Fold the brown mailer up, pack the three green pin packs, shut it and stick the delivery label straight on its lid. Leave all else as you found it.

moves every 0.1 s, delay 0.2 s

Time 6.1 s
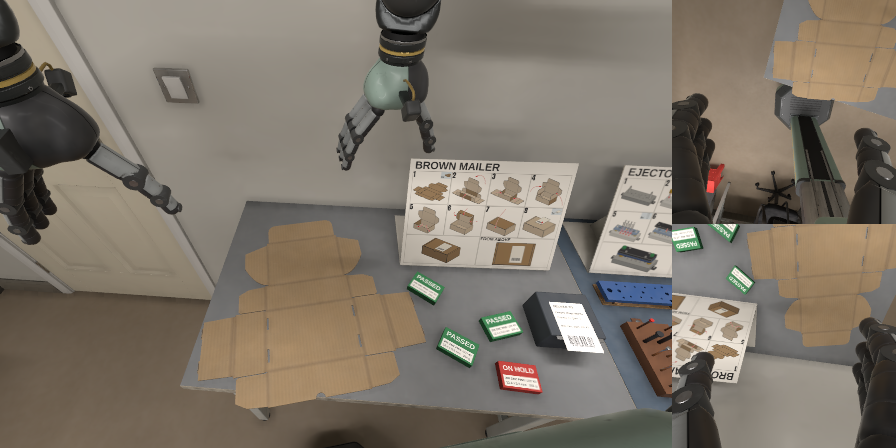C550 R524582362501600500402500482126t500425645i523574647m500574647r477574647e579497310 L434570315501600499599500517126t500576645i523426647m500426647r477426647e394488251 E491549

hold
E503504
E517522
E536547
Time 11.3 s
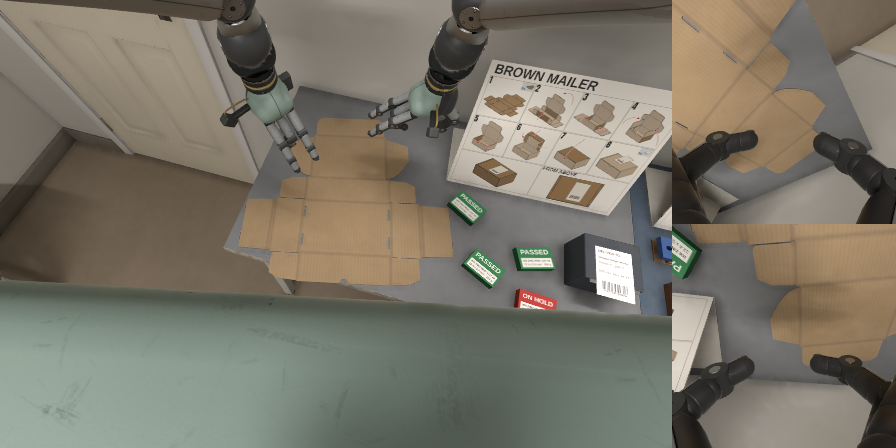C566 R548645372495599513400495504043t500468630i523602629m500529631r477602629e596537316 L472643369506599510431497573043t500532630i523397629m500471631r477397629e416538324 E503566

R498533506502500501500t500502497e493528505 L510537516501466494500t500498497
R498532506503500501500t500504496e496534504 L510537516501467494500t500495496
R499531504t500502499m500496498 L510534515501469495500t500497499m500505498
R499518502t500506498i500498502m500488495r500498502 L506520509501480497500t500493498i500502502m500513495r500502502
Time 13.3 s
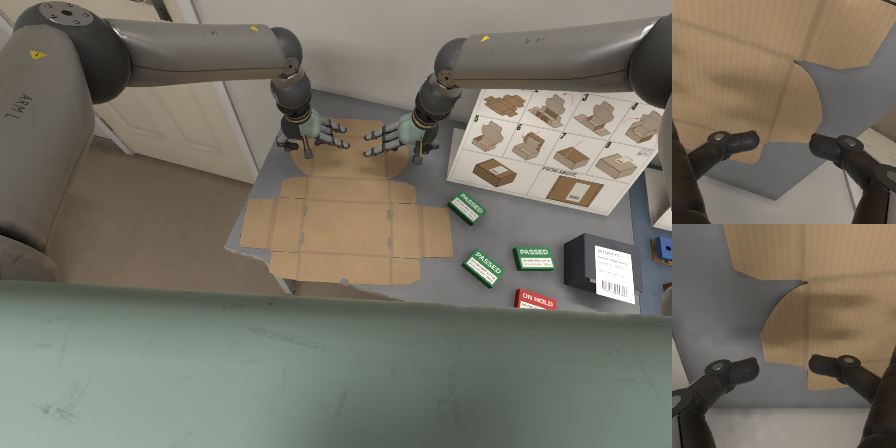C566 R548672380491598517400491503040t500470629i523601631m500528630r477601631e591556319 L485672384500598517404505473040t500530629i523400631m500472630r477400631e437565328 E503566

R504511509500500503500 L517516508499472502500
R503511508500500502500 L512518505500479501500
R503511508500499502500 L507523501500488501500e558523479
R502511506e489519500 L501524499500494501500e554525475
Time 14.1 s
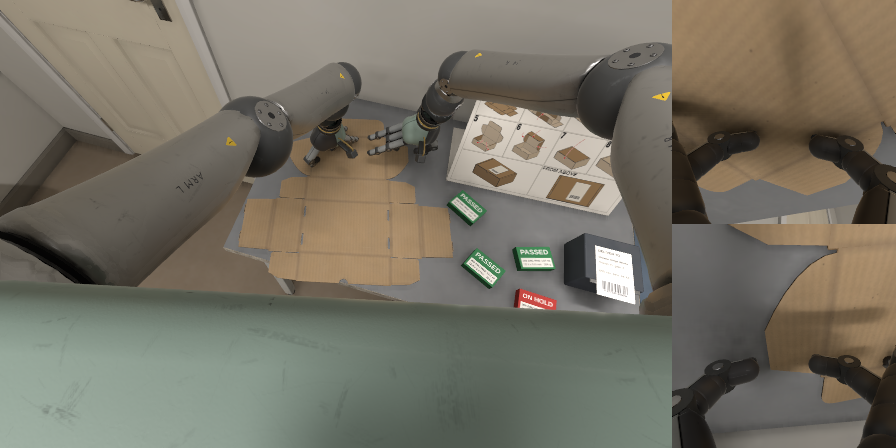C566 R550683387485598515401484503040t500470629i523601631m500528630r477601631e585568319 L493688391489598514427502432040t500530628i523399631m500473630r477400631e478584316 E503566

L496513494m500499502
Lt500499503i500498498
Lt500500503m500500502r500498498
Lt500498502i500501500m500503500r500499499
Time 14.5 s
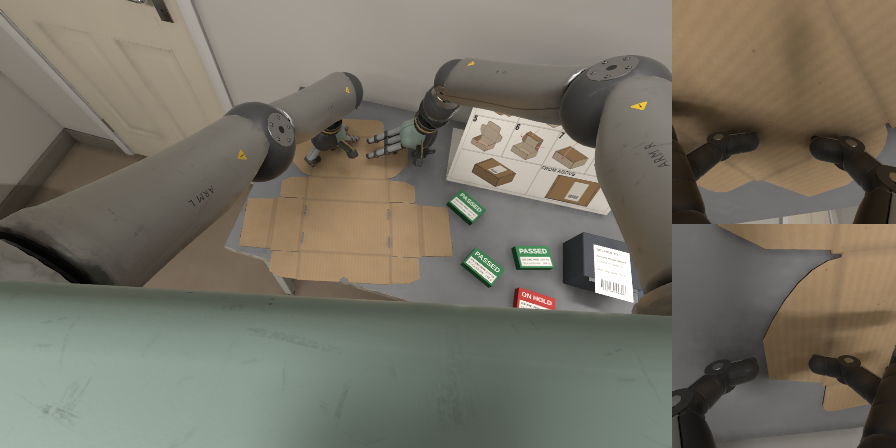C566 R550685388485598515401484502040t500470629i523601631m500528630r477601631e583570320 L494688392490598515427502432040t500530626i523398630m500473629r477400631e478584317 E503566

Lt500496501i500504503m500506499r500503502
Li500507506r500506505
R500500502 Li500509508r500507505
Lt500496503i500510508m500502501r500505503
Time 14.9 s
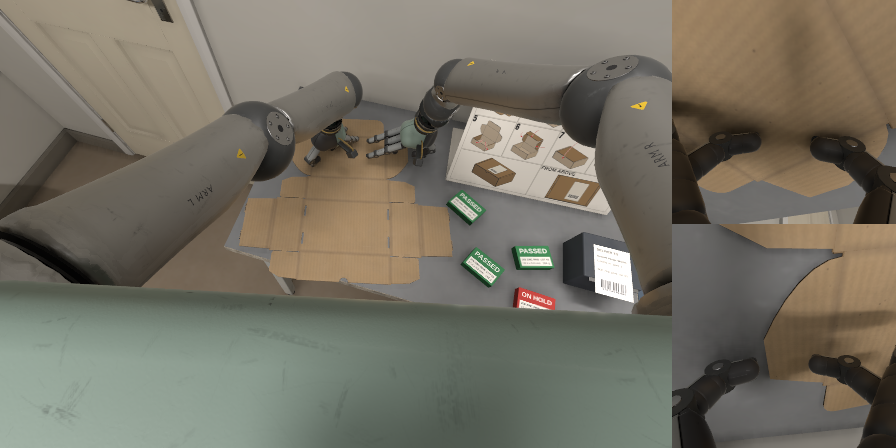C566 R550685388485598515401484502040t500470629i523601631m500528630r477601631e583570320 L494688392490598515426503432036t500530625i523399630m500477628r477405635e478584317 E503566

Lt500497503i500509507m500499501r500503502
Lt500498504i500508506m500497502r500504503
Lt500499504i500506505
R499502501 Li500505504m500496502r500501500
R495507501 Lt500500504m500495502r500497497
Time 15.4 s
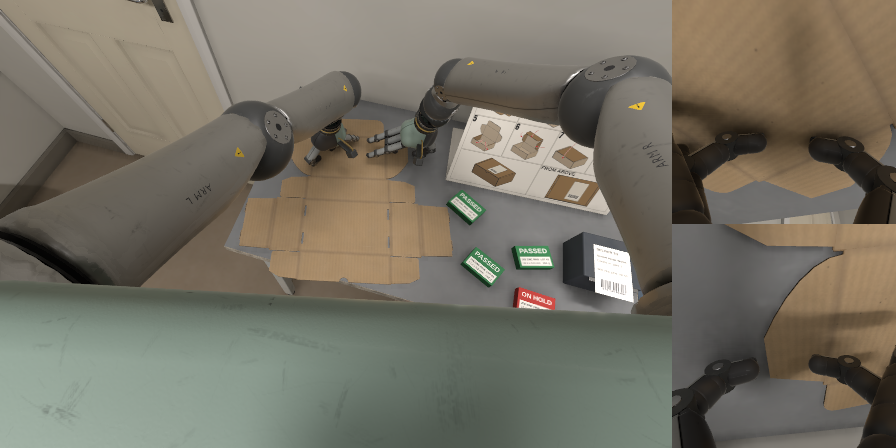C566 R550685389485598515401484502040t500470629i523601631m500528630r477601631e583570320 L494688393491598515426504433033t500529625i523399631m500478628r477407637e478584317 E503566

R492512501 Li500502502r500496497
R488509501
R488502501500500502500 Li500502502r500497498
R490496500500499509500 Li500501501r500498498
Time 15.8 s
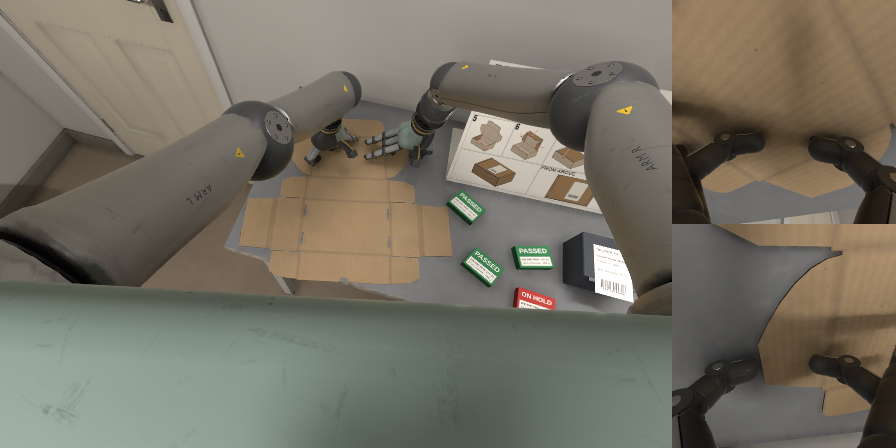C566 R548688389485598515401485503040t500470628i523601631m500528630r477601631e579573320 L494688392490598515426503433034t500529625i523398630m500477628r477404634e478584317 E503566

R493491500500497516500t500504500 Lr500497497
R494488499501497517500t500506499
R494486500501498516500t500508498
R492485500501498513500t500510498 Lt500501504i500501501
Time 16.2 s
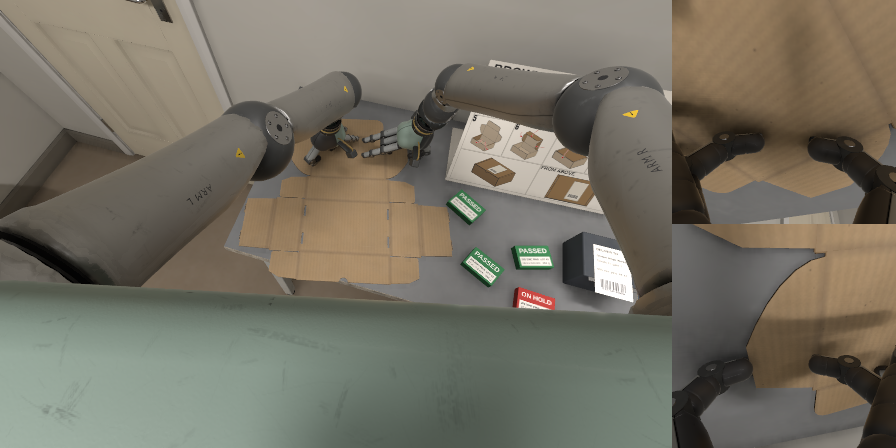C566 R546685389471595515404471501046t500464630i523601631m500528630r477601631e587573318 L494688392490598515426503432034t500528625i523398630m500477628r477401632e477584317 E503566

R490484500501498510500t500512497
R488483500t500513497
R490485500500499502500t500513497
R500493500499500496500t500512497
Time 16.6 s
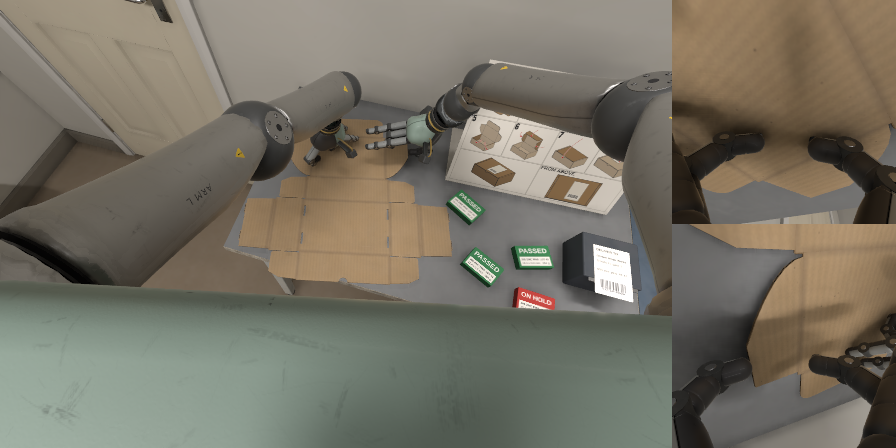C566 R545679389457589515410457499045t500465630i523601631m500528630r477601631e594571316 L493688392490598515426503432034t500528625i523398629m500477628r477400631e477584317 E503566

R513504499499501491500 Li500501501
R518513500499502488500t500499500
R514518500499502488500t500495502
R506512500t500494502
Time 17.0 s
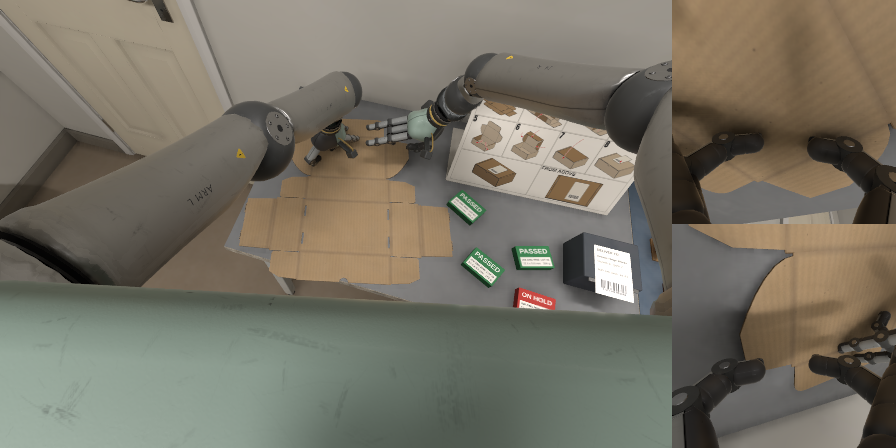C566 R547677388463592515407462499034t500476627i523601631m500528630r477601631e595569317 L494688392490598515426503432034t500528625i523397629m500476628r477400631e478584317 E503566

R501503501500500498500t500495501
hold
hold
hold
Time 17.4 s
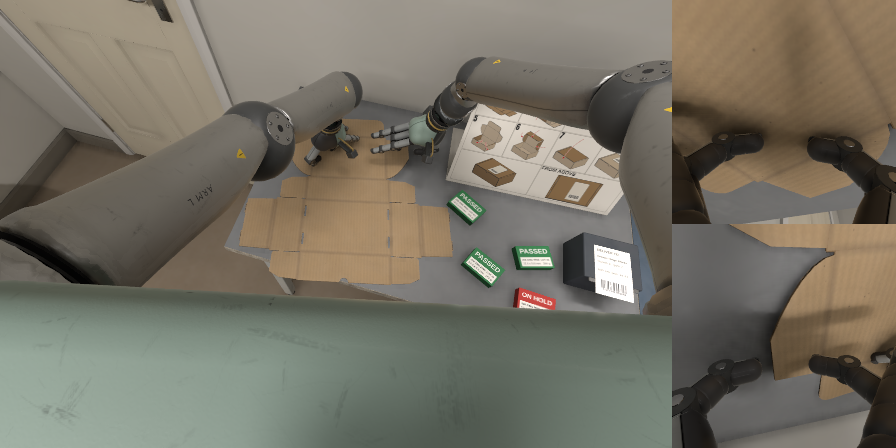C566 R552682388473595515404473501039t500472629i523601631m500528630r477601631e591570318 L494688392490598515426502432034t500528625i523397629m500476628r477400631e478584317 E503566

hold
R499501500
hold
hold
R498501500500500499500
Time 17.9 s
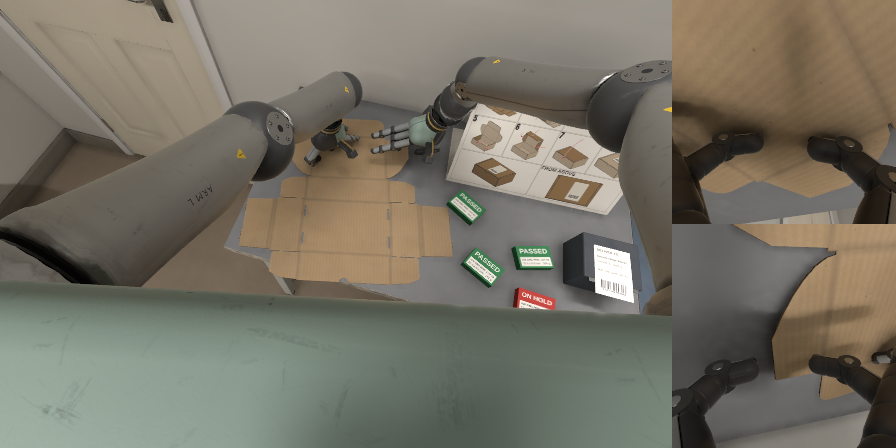C566 R551682388473595515404473501040t500470629i523601631m500528630r477601631e591570318 L494688392490598515426502432034t500528625i523397629m500476628r477400631e478584317 E503566

R493508501500501496500
R487513502500501494500
R481509502499502496500
R478499503499504500500
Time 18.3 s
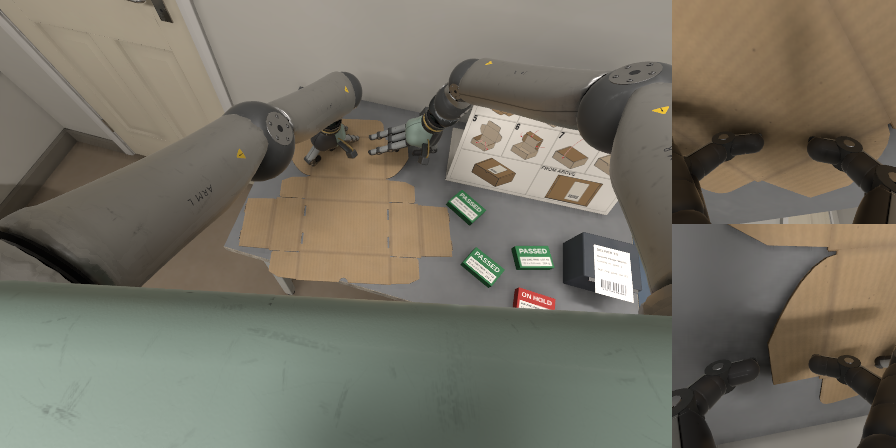C566 R549685389478596515403477501040t500470629i523601631m500528630r477601631e585572319 L494688392490598515426502432034t500528625i523397629m500476628r477400631e478584317 E503566

R478489505497511508500
R476484507496519514500t500505500e504499500
R476485508495524515500t500510499
R474488508494527515500t500514499
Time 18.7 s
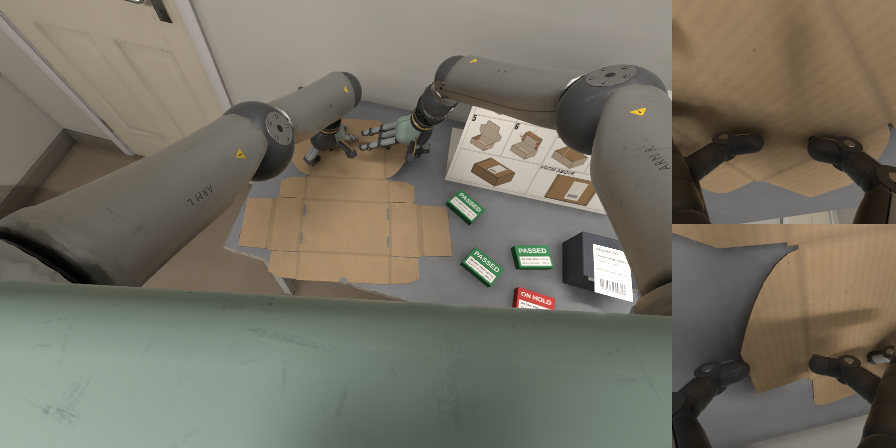C566 R543682391473595515407471520050t500460630i523601631m500528630r477601631e584572320 L493688392489598515426502432034t500528625i523397629m500476628r477400631e477584317 E503566

R473492507494528515500t500517499
R484494508495530513500t500513498
R489494507496529514500t500510498
R489496506496529515500
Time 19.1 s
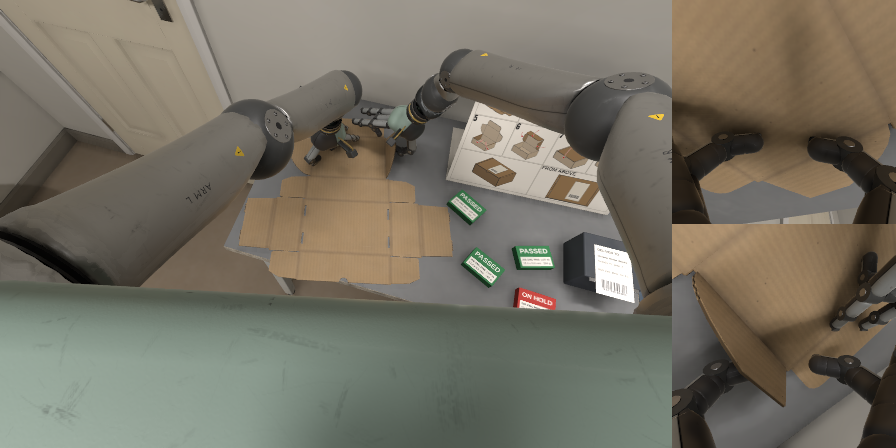C566 R536677394463590521431458558039t500471630i523601631m500528630r477601631e588575317 L494688392490598515426502432035t500528625i523397629m500476628r477400631e478583317 E503566

R487501505495529515500
R485507505494527515500t500501499
R484513504495521514500t500499500
R486517503497514512500t500497500
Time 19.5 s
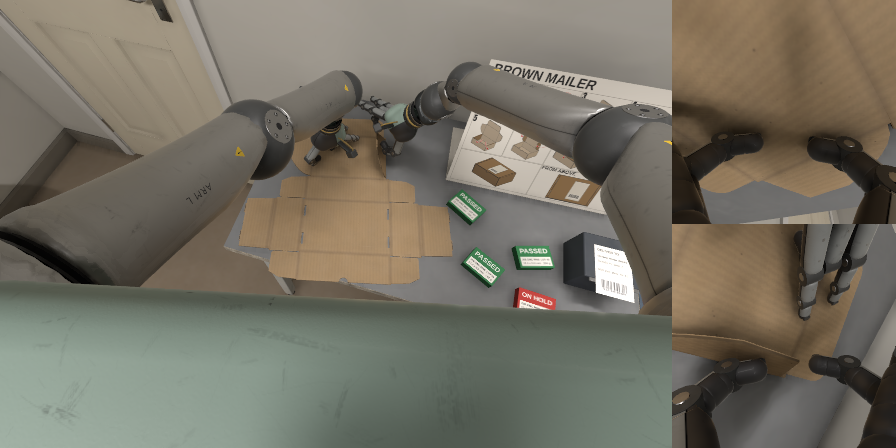C566 R530677396455583532473453584033t500478627i523601631m500528630r477601631e592584312 L494688392489598515426502432035t500528625i523397629m500476628r477400631e477583317 E503566

R489517501499507507500t500496501
R492514500t500495501
R495509500t500495501
Rt500494502
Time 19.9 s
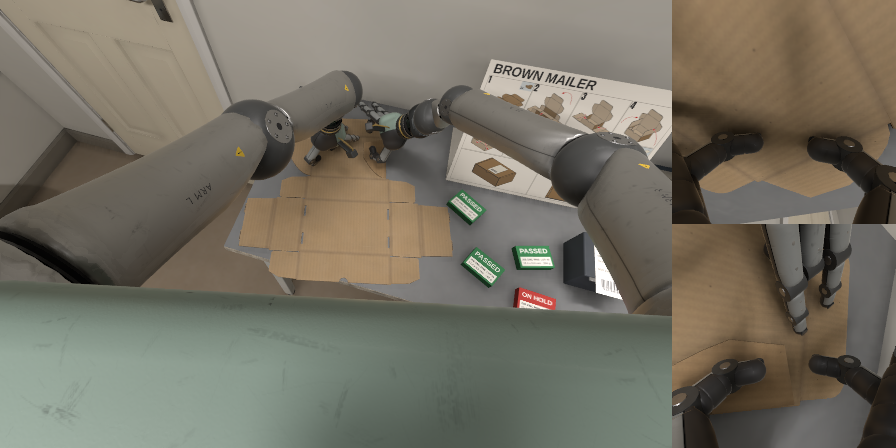C566 R525682398450579536489454588034t500476627i523601631m500528630r477601631e589590311 L494688392489598515426502432035t500528625i523397629m500476628r477400631e478583317 E503566

Rt500493503
Rt500492503
Rt500491504 L497512493
Rt500491504 L494511493499502499500
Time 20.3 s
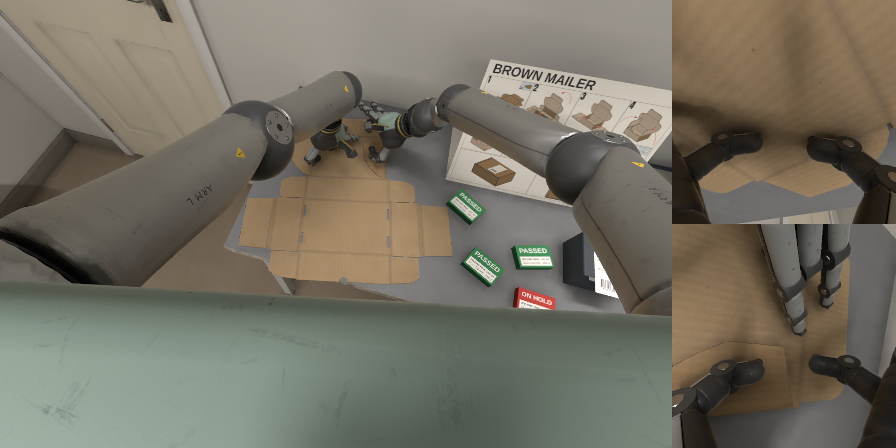C566 R525682398450579535489454588036t500475627i523601631m500528630r477601631e588590311 L493688392489598515426502432035t500528625i523397629m500475628r477400631e478583317 E503566

Rt500490504 L493504494499504497500e475493513
L492500496499506496500e467492515
Rt500490503 L492495499500506496500e465492513
L492491500501506496500m500499501e466491512
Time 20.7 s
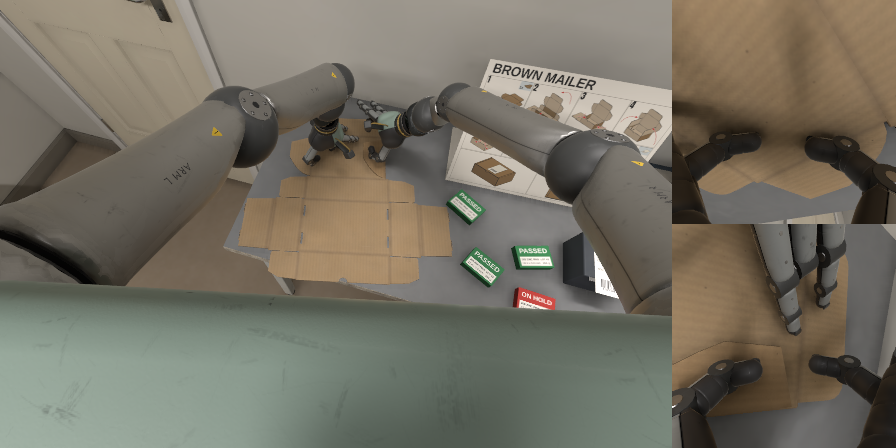C566 R525682398450579535489455588038t500472628i523601631m500528630r477601631e587589311 L492688390494599514423504436035t500526626i523398630m500473629r477400631e468580321 E503566

Rt500491503 L493488501500506495500t500503502i500499499r500498498e470491509
Re499504498 L494487501500506495500e475493506
L494488501500505495500t500501500e479493505
L487489502501513496500
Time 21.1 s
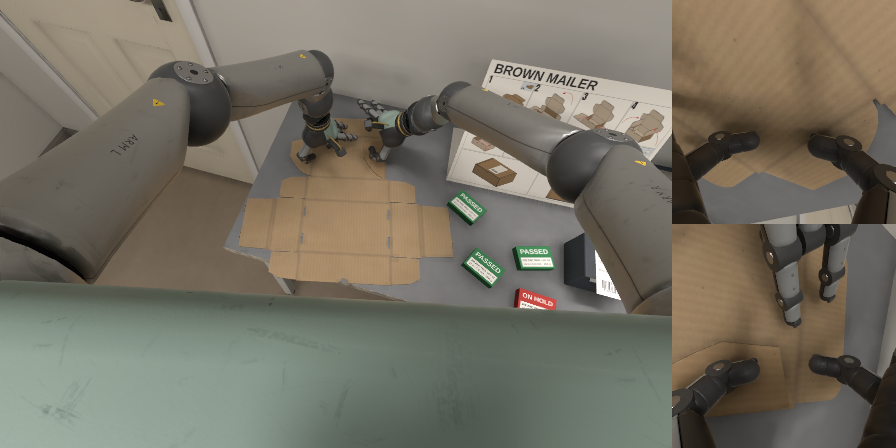C566 R525681398450580535489455588039t500471628i523601631m500528630r477601631e588588310 L490684390501599514418509443039t500529629i523398630m500473630r477398630e454576325 E503566

L475490503502525496500
Rt500492503 L466493504503533497500
Rt500493503 L463497504504536498500
L470505504503531499500
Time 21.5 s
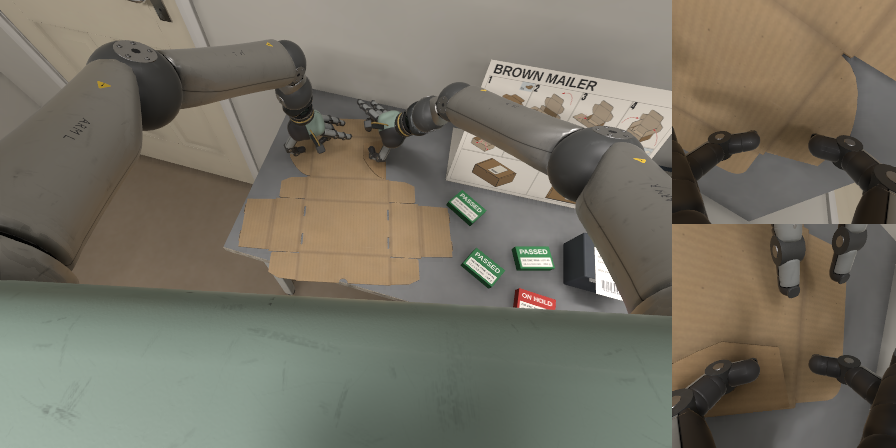C566 R525682398450579535489454588039t500471628i523601631m500528630r477601631e588588311 L483681391510598514407514467039t500529629i523399630m500473630r477398629e443572327 E503566

L481515502502520500500
Rt500493503 L492515500501510500500
L497507499501503500500
Rt500493503
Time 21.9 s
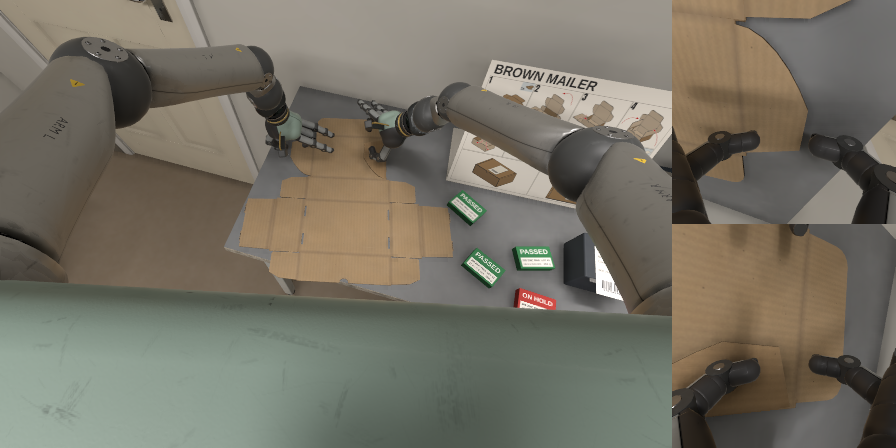C566 R525682397450580535489455588039t500471628i523601631m500528630r477601631e588588310 L472685393516598513401516507039t500530629i523399630m500473630r477398629e435572326 E503566

L499500499500500500500
hold
hold
Rt500493503 L502502499
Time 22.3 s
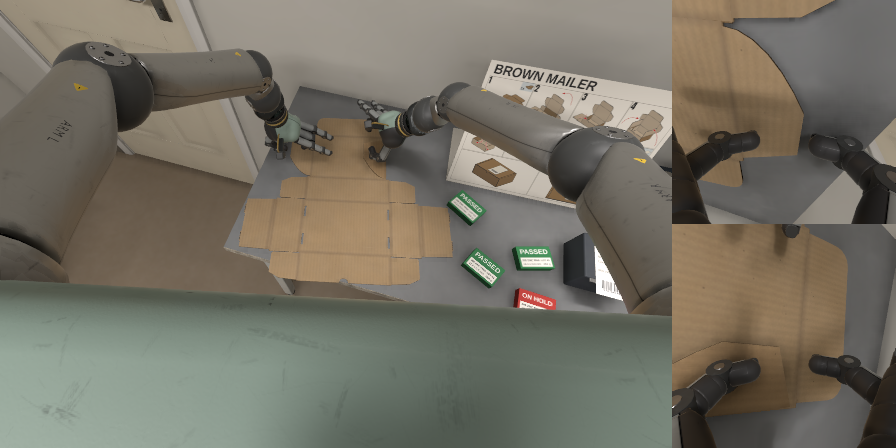C566 R525682397450580535489455588039t500471628i523601631m500528630r477601631e588588311 L472686393516598513402516507039t500530629i523399630m500473630r477398629e434572326 E503566

L504507498
Rt500494503 L506509498
L507507498
L509504498
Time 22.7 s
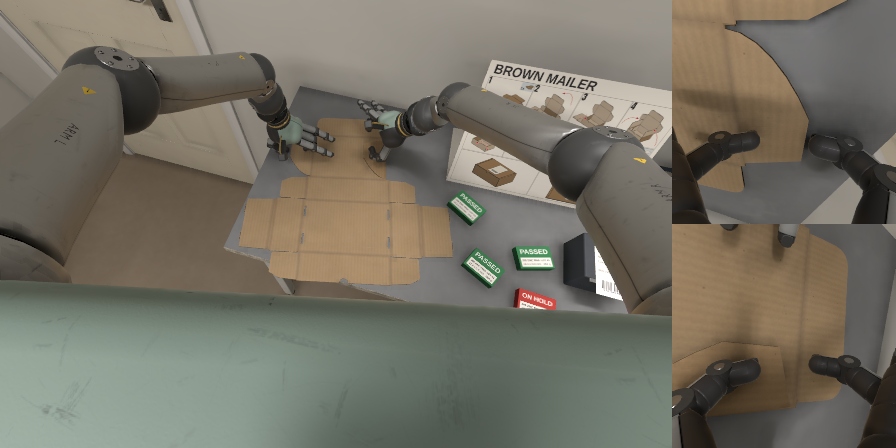C566 R525682397450580535489455588039t500472628i523601631m500528630r477601631e588588311 L474688393516598513401515507039t500529628i523399630m500473630r477398629e437574326 E503566

L510504497t500500501
L510500497499501494500
L509495497499502486500
L507491497499503482500t500494501
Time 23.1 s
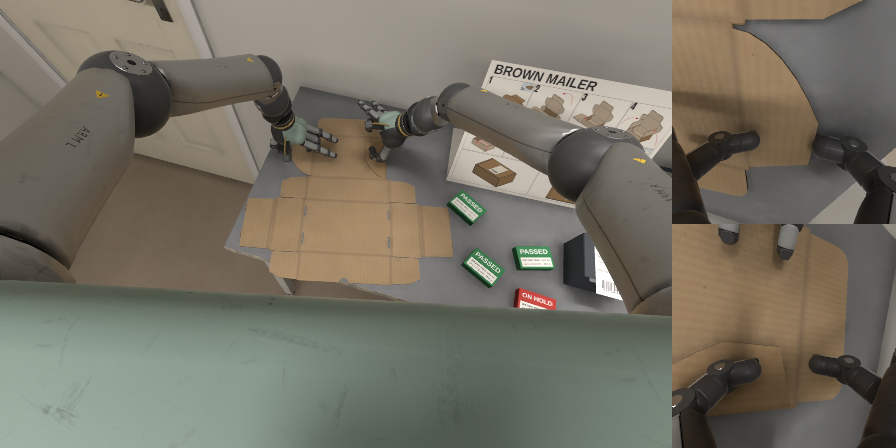C566 R526682398450580535489455588038t500472628i523601631m500528630r477601631e588588311 L476687393518598513402517507044t500534629i523399630m500473630r477398629e438574326 E503566

L506487498499503482500t500492500
Rt500493503 L507484498499502485500t500489499
L509482498500502488500t500487497
L511482498500502492500t500486496
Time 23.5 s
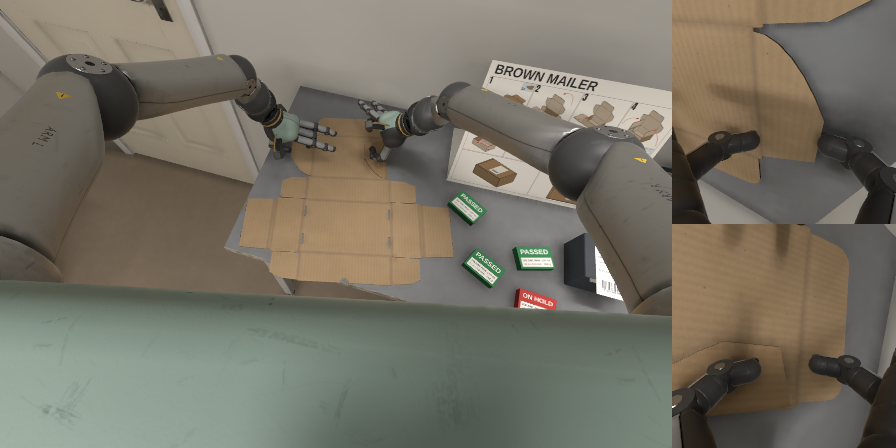C566 R526682397451580534489455589038t500472628i523601631m500528630r477601631e589588311 L477683392539591511408538509047t500537631i523399630m500473630r477398629e427574324 E503566

L513482498500501495500t500485496
L506488499500500500500t500485496e501490504
L493499499500499507500t500487497e506491504
L485509500500499511500t500494499
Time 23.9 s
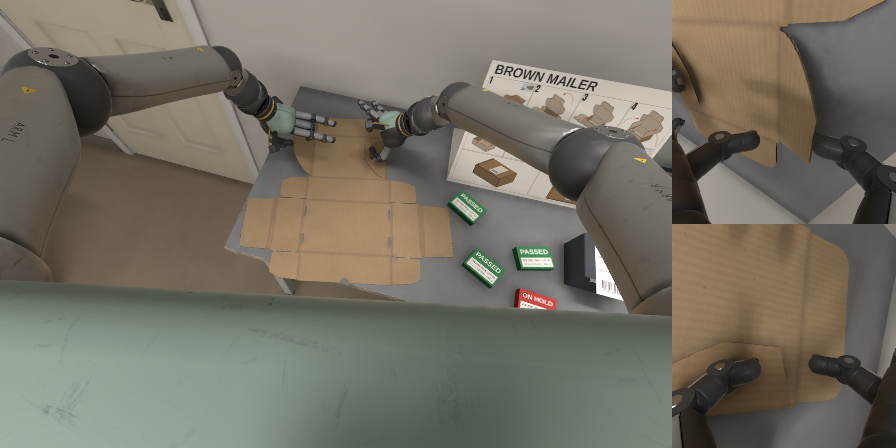C566 R526682398450580534489455588038t500472629i523601631m500528630r477601631e589588311 L478676392544589511410543511038t500528628i523399630m500473630r477398629e422570324 E503566

L484518500501498512500t500504501
L489516500501498509500t500507502
L496507500t500507501
L498501500500500501500t500505501
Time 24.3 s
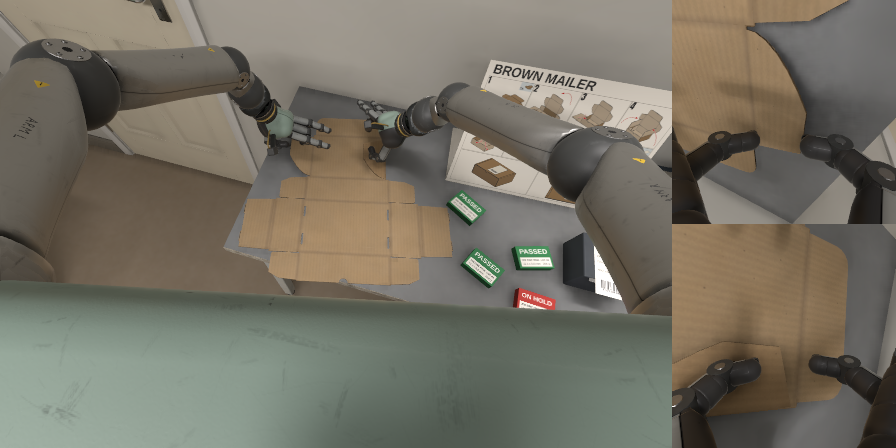C566 R525682397450580534489455588038t500472629i523601631m500528630r477601631e588588311 L472682392529595512404528509035t500525628i523399630m500473630r477398629e426571325 E503566

hold
hold
hold
hold
Rt500492502
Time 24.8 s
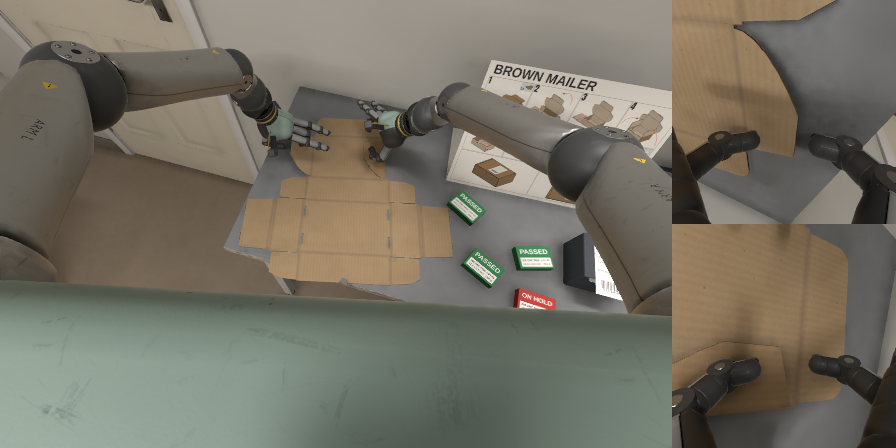C566 R525682397450580534489455588039t500472628i523601631m500528630r477601631e588588311 L471683392528595512404527509039t500530629i523399630m500473630r477398629e427571325 E503566

L499500499
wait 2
Rt500493503 L501501499500500501500
L506507499500499504500
L512513498500499506500
L518509498500498504500
L522499499499496500500
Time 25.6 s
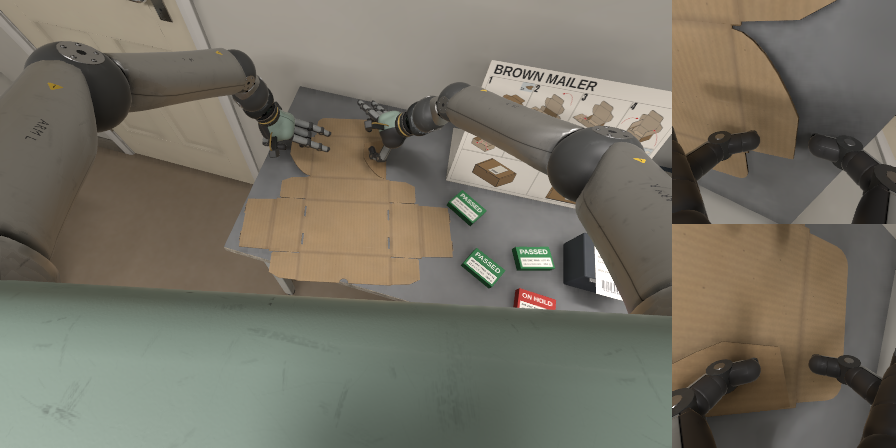C566 R526682398450580535489455588039t500471628i523601631m500528630r477601631e588588311 L473685392524596512403524508039t500530629i523399630m500473630r477398629e432573326 E503566

L521488501496489492500
L516482503494481488500
L512482505493475487500t500498499
L512485506493472488500
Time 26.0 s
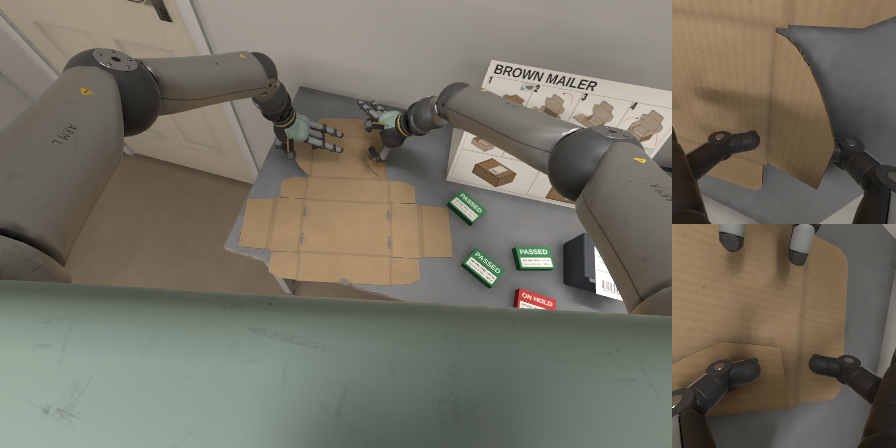C566 R525682397450580534489455588039t500471628i523601631m500528630r477601631e588588311 L481684393528595512404528495041t500531630i523399630m500473630r477398629e433574325 E503566

L511489506493471489500t500497499
L511491506493471488500
L511492506493471487500t500496499e490510495
L511495505493472487500
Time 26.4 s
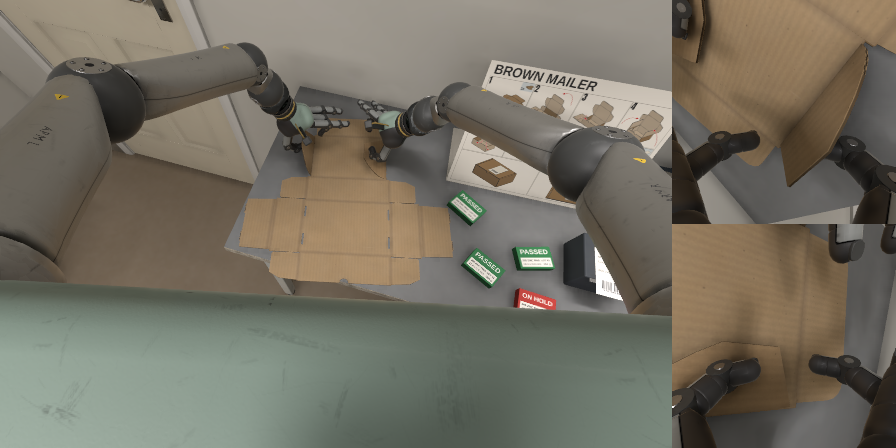C566 R525682397450580534489455588039t500471628i523601631m500528630r477601631e588588311 L487678395538591517422542453042t500532629i523399630m500473630r477398629e428577323 E503566

L513501503493472486500t500496499
L514506502493473485500
L514512501494479486500
L513516501496485489500
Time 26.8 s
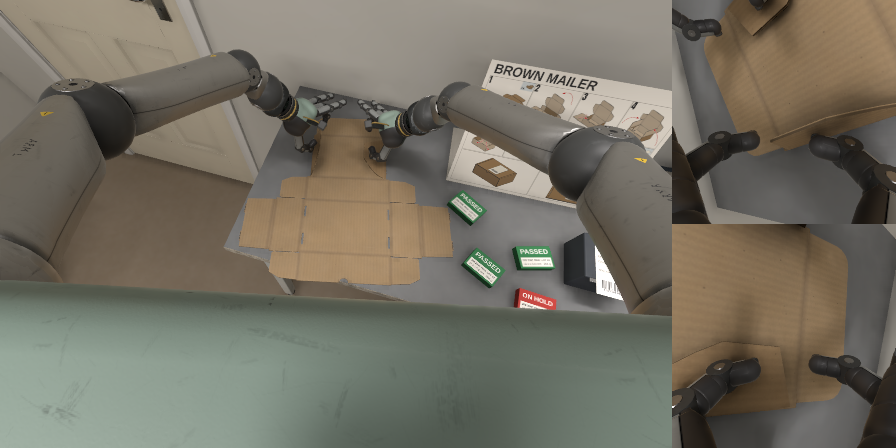C566 R525682397450580534489455588039t500472628i523601631m500528630r477601631e588588311 L492677398547584526459547422039t500529628i523399630m500473630r477398629e424584319 E503566

L511516500498493494500
L508514499
L503509499t500501500
Lt500501501
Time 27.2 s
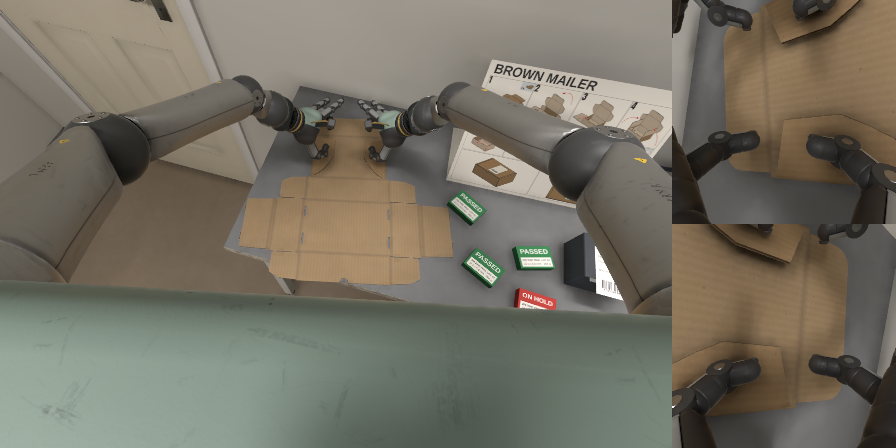C566 R525682398450580535489455588039t500472628i523601631m500528630r477601631e588588311 L498683399553579530481546414037t500527628i523399631m500473630r477398629e428590318 E503566

Rt500493503 Lt500503502
hold
R498508495 L500505499t500504502
R504498496502499499500 L495496499502501500500t500505502
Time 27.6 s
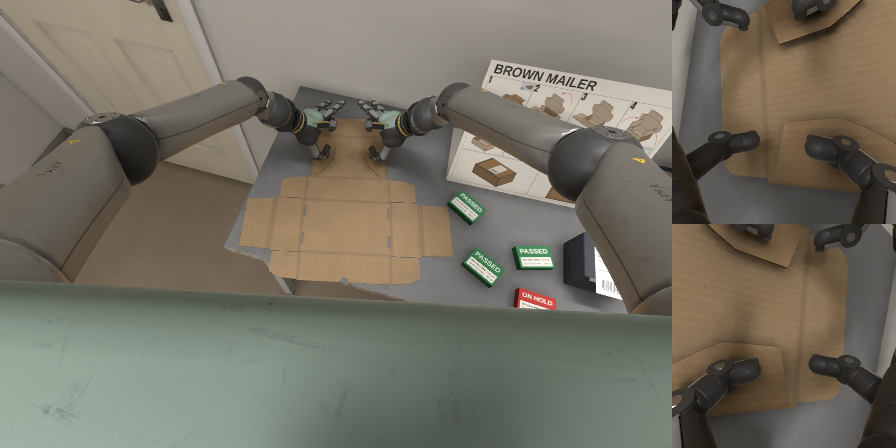C566 R526682398450579535489454588038t500472628i523601631m500528630r477601631e588588311 L498683399553580530480546413036t500527627i523399630m500473630r477398629e429590318 E503566

R512485496503496497500 L489486499503503502500t500505503
R518471497504492492500 L485476499504505505500t500504502
R518465494505488487500 L484471497505508508500e484477506
R512469485505483482500t500503498 L485470496505513513500
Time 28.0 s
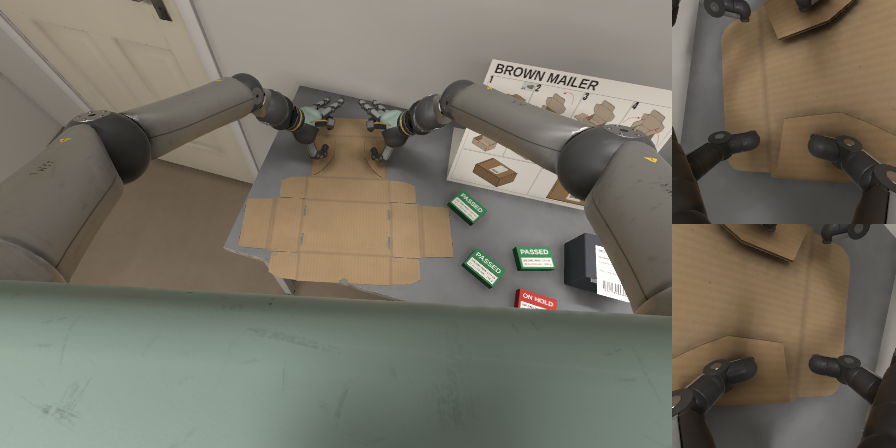C566 R529677396452581534483454587044t500467631i523601631m500528630r477601631e595583309 L495679398552580529476546415040t500530629i523399631m500473630r477398629e422587317 E503566

R505477474505478479500t500504498 L486472497506517517500t500499499
R495489460505476479500t500505498 L491482496505522519500
R487499448505476480500t500503499e504484503 L495492494504525519500t500498499
R484503443504477482500e499488504 L498498493504526518500
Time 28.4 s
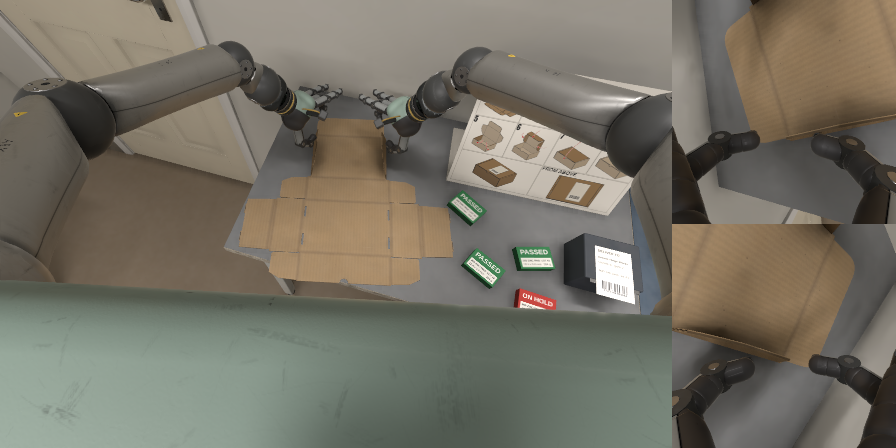C566 R533666388467589530447456573042t500468630i523601630m500528630r477601631e601572311 L488668397540588526449545427041t500531630i523399631m500473630r477398629e421574322 E503566

R483503442504477483500e494490506 L499501493504526517500
R483505441504478484500 L499502493503526517500
R484506442503480485500 L499502492503526518500
R487508441500484489500 L499501493504527518500
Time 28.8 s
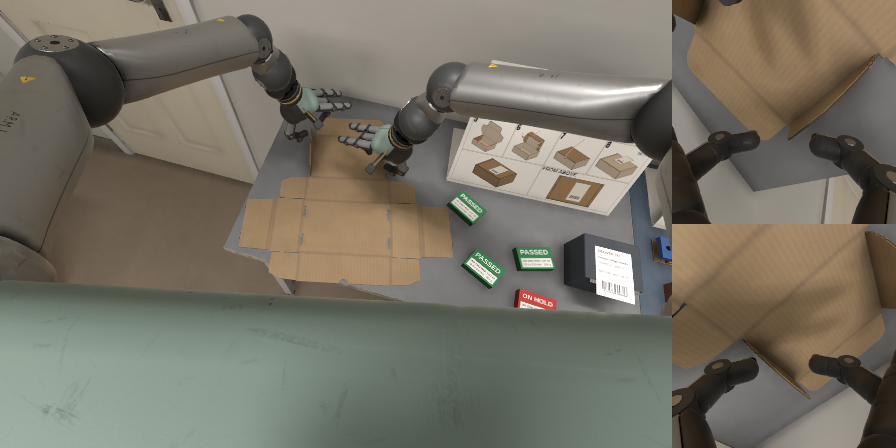C566 R527667366480594528419468549040t500470629i523601630m500528630r477601631e601568312 L487667395526595519418532452040t500530629i523399630m500473630r477398629e428569325 E503566

R489510442498488492500e488504505 L499503493503526517500
R491512441497490494500 L500506493502521514500
R490511442497490494500 L501510494502515510500
R490511442497490494500 L500515496502508506500
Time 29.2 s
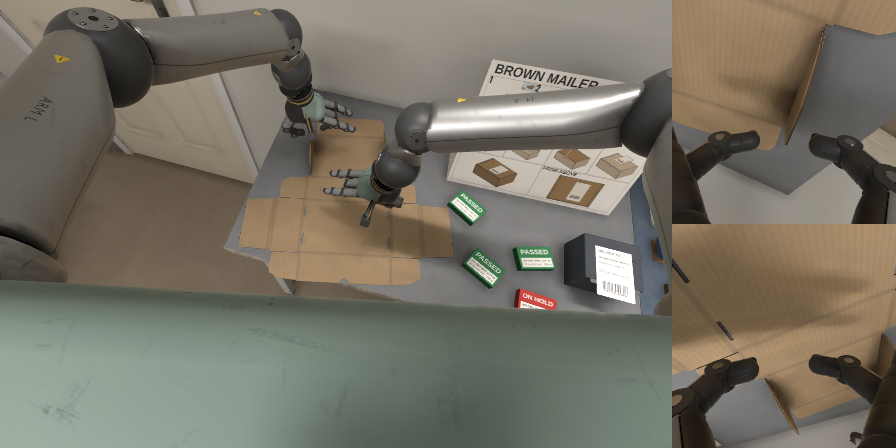C566 R522672338490596525404484524040t500470629i523601630m500528630r477601631e596570315 L486669392506598516400507494040t500530629i523399630m500473630r477398629e442563328 E503566

R490511443497490494500e476513505 L501520498
R491513447497491495500e473513504 L501522498500500500500
R492515453497492495500 L501520498
R496521470 L500512498
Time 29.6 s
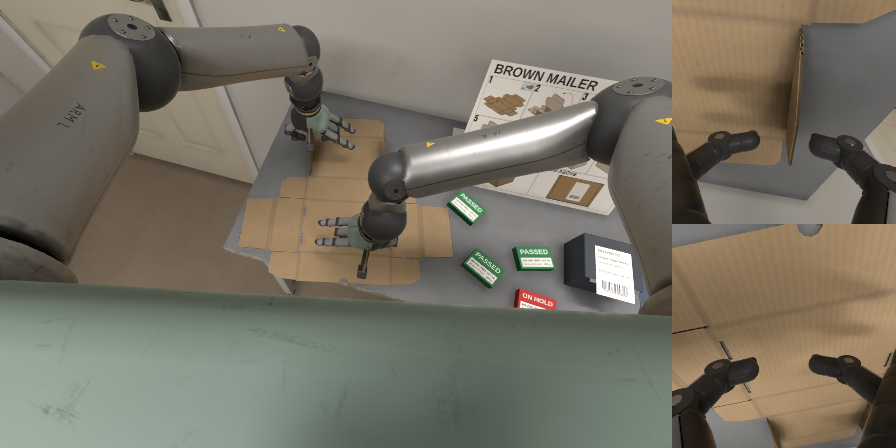C566 R518677313494598520401492510040t500470629i523601630m500528630r477601631e586576316 L487676392501598518400500505040t500530629i523399631m500473630r477398629e448568327 E503566

R499525490
R501523498
R500515500500499500500
R500508499 L500499499
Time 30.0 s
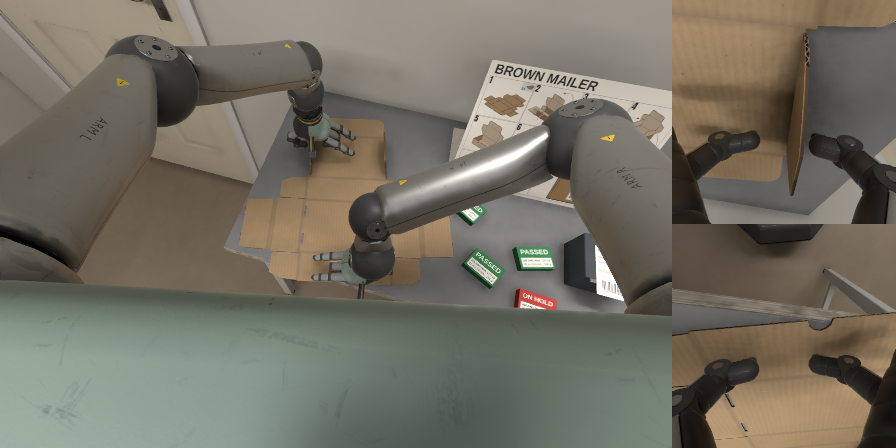C566 R517686302497598518400496505040t500470629i523601630m500528630r477601630e581584314 L487681391501598518400500505040t500530629i523399631m500473630r477398629e449570327 E503566

hold
Rm500498501r500501499
Rt500502501i500498502m500495499r500499501
Rt500504501i500494505m500492499r500495504 Lt500498500m500501500
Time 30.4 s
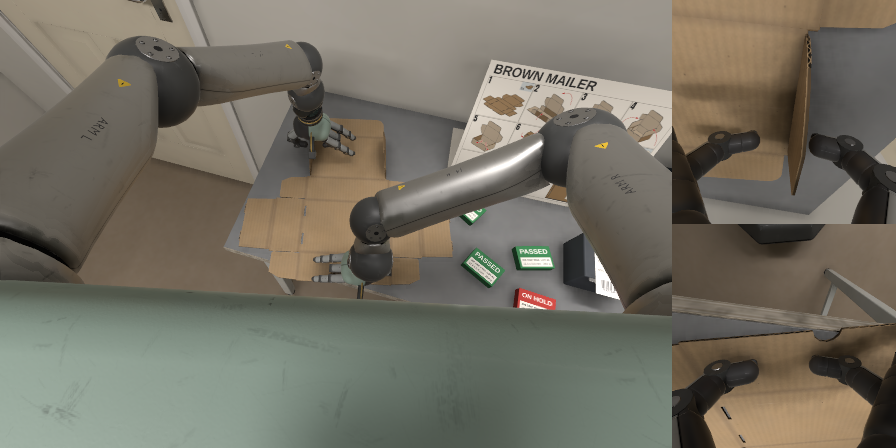C566 R516688303497598518400496504040t500470627i523602630m500528629r477601631e581584315 L487681392501598518400500505040t500530629i523399631m500473630r477398629e449571327 E503566

Ri500491507r500492506 Lt500495500m500505500
Ri500492507m500496500r500493506 Lt500495500
Rt500502502i500494505m500501501r500493505
Rt500499503i500501499m500507502r500505496 Lt500497500m500505501
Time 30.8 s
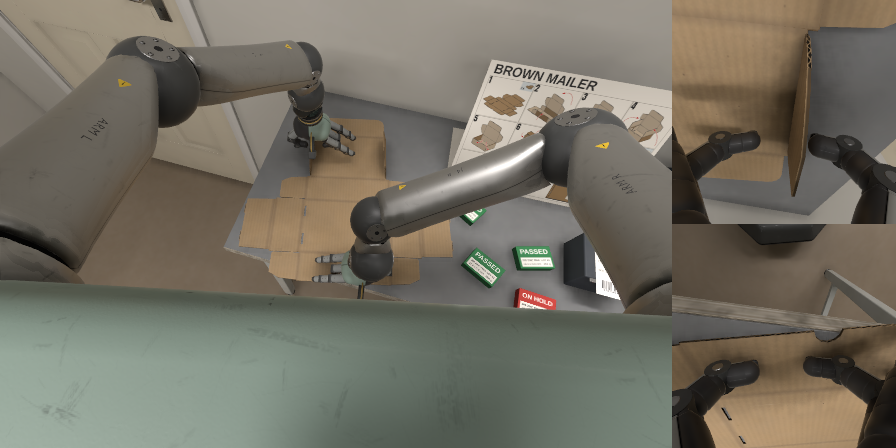C566 R517688303497598517400496504032t500471626i523602630m500521628r477595635e582584314 L487681392501598518400500505035t500528629i523399631m500475630r477398629e449571327 E503566

Rt500498504i500502498r500507495 Lt500497500
Rm500508502r500508494 Lm500505500
Rt500498505i500499500m500508503r500506494 Lt500497500m500505500
R500499499500500500500i500499501m500508503r500503497 Lt500496499m500506499
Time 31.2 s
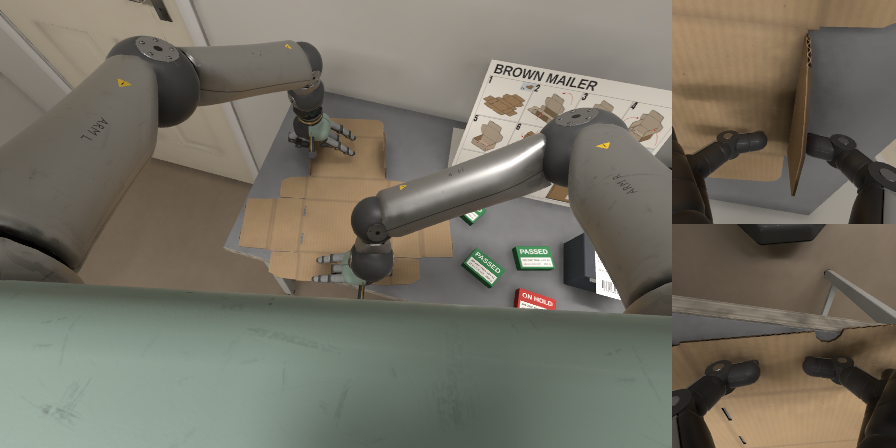C566 R517688303497598517400497504034t500472626i523604628m500524629r477599633e581584314 L487681392501598518400500505027t500524629i523399630m500480631r477398629e449571327 E503566

Rt500498506 Lm500505500
R500501500m500505502 Lt500496500m500505500
R500502500t500497504 Lt500496500m500505500
Lt500496500m500505500
